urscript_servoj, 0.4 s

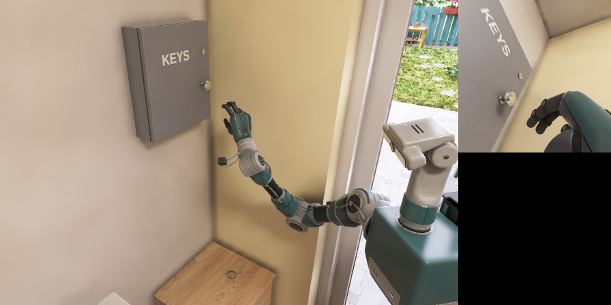R joints 20 46 23 116 -59 -52 49, 420 -584 1346, 27 -96 10, -4 10 99, 42, tips 15 19 124, 24 76 126, 6 75 126, -10 41 66, -21 39 60. Torso joints 684. Camera 584 543 1761, -14 -88 -45, -99 15 0
servoj([0.3496, 0.7999, 0.3980, 2.0246, -1.0213, -0.9126, 0.8504])
rq_move(144)
set_thumb([0.015, 0.019, 0.124])
set_index([0.024, 0.076, 0.126])
set_middle([0.006, 0.075, 0.126])
set_ring([-0.010, 0.041, 0.066])
set_little([-0.021, 0.039, 0.060])
set_torso([0.684])

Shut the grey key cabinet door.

halt
